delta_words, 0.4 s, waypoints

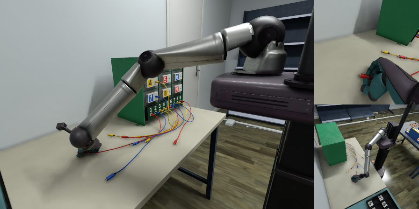R -359 422 600, -50 86 14, 21 -4 98, 1, tips 19 34 105, 19 56 107, 6 44 72, -10 40 64, -21 39 58. Base. Camera 418, -1 31 95, 100 3 0

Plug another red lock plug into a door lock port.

R right 1 down 3 tipaway 0 close 1t499509497i502492496m500500495r500500496l501501497 B500500500
